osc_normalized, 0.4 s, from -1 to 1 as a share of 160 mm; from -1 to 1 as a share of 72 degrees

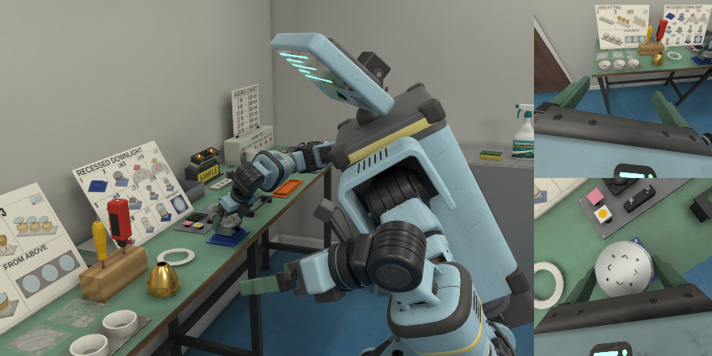R 564 -237 57, 46 -31 -84, -55 -84 1, 95. L 270 511 281, 88 -30 -38, -39 -90 -20, 110. Base. Camera 132 1167 647, 20 -94 -29, -98 -20 -3

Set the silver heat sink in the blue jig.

[0.009, 0.001, -0.111, 0.000, 0.000, 0.000, -0.54, 0.000, 0.000, 0.000, 0.000, 0.000, 0.000, -1.00, 0.000, 0.000, 0.000]
